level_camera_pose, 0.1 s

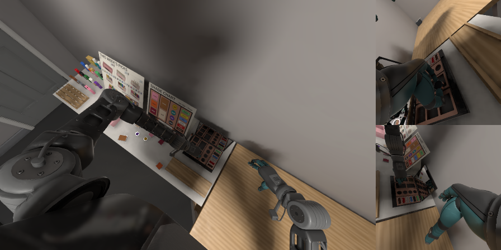R 317 632 -10, -1 100 1, -18 -1 98, 96, tips 15 -12 123, 21 106 124, 4 106 125, -13 107 122. L 40 871 134, 6 99 14, -90 -1 44, 12, tips 18 -28 106, 17 -65 108, 6 -45 62, -10 -43 56. Base. Head 35 69. Camera 896, 0 93 36, 100 0 0
R579658248499600501482499598096t500500500i500500500m500500500r500500500 L510718284506599514410499544012t500500500i500500500m500500500r500500500 B500500500 E500500

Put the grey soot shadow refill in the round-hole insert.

R579658247499600501482499598096 L520719277507599515414499551000t500496498i501506497
